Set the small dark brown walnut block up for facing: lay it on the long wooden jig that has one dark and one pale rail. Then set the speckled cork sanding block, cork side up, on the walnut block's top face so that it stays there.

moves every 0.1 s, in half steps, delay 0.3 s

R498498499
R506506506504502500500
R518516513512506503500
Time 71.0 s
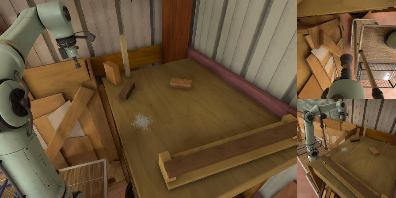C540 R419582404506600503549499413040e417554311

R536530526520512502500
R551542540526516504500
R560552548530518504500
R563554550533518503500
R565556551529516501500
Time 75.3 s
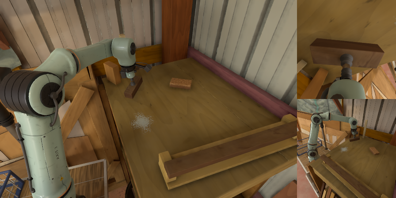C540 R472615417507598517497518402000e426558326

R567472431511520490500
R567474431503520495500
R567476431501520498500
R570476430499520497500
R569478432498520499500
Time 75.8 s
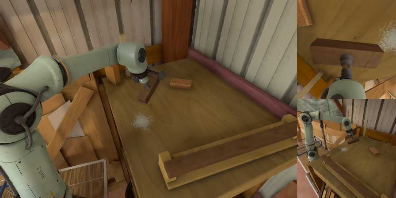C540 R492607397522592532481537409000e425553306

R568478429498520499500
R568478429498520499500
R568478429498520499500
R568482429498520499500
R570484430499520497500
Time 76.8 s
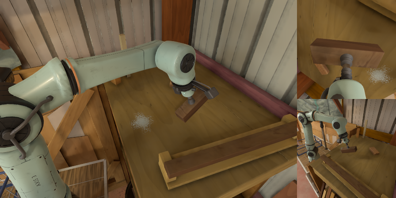C540 R531596357535591520449537422000e430553304

R570492430495520509500
R567500431495520516500
R560506438495518520500
R543512456497514521500
R525516473499510518500
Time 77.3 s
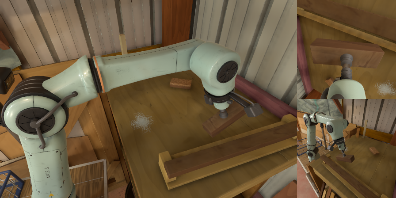C540 R550593337535593512434533433000e441557314

R510510487499506509500
hold
hold
hold
hold
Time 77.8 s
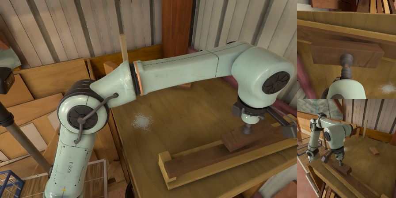C540 R561597326521598506422520441000e458564321

hold
R499498502
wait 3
R499506502498500508500
R503516502496500514500
R505522503495500520500
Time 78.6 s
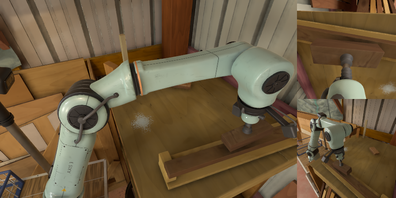C540 R561597327521598506422520441000e458564321

R503524502494500522500
R505524503494500517500
R503520502496500514500
R499516502
R498512499
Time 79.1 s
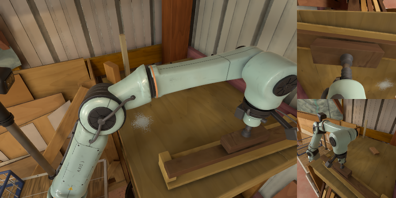C540 R562602327505600501420505440000e466568324

hold
hold
R498506499500500500530
hold
hold
hold
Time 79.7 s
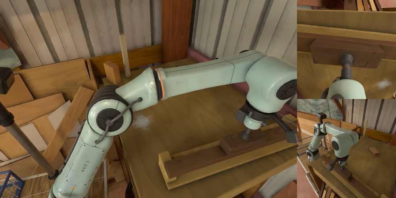C540 R563605328501600500420501440000e470571325

R497500501
hold
R496488502
R495472509
R490460529500502496500
R479460562504506486500
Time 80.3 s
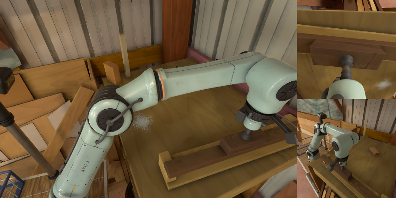C540 R563606328501600500420501440040e470571325

R471470587508506479500e444480523
R469486598513508475500
R470500601515508474500
R469504603517508475500
R469510603518508478500
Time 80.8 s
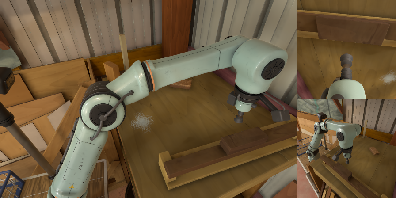C540 R559598340510599503419510443040e464568328

R469512603521506480500
R468514600521506485500e462494517
R469516598519506492500
R470518601514506499500
R471518599511506504500
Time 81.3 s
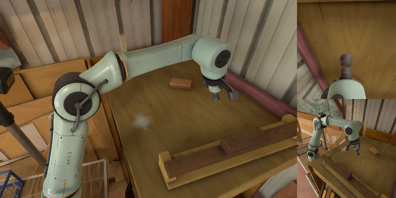C540 R552600369532593518420536453040e448563330

R470520601510506506500
R468520600510506506500
R469520598510506506500e500528551
R469522598509506505500
R471524599509504505500
